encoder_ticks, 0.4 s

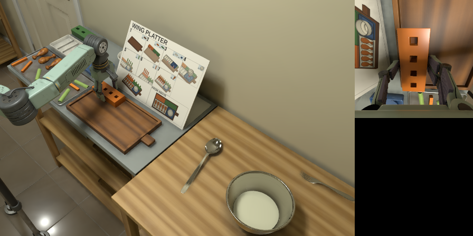R joints 90 101 -83 100 -78 91 102, 634 -313 45, 5 0 -100, -100 0 -5, 69. Torso joints 603. Base. Camera 28 -1244 1035, 51 45 -74, 66 -75 0
3067,3200,1098,3187,1158,3089,3206,69,603,0,0,2048

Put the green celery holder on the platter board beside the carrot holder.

3066,3225,1125,3171,1186,3113,3201,69,603,0,0,2048
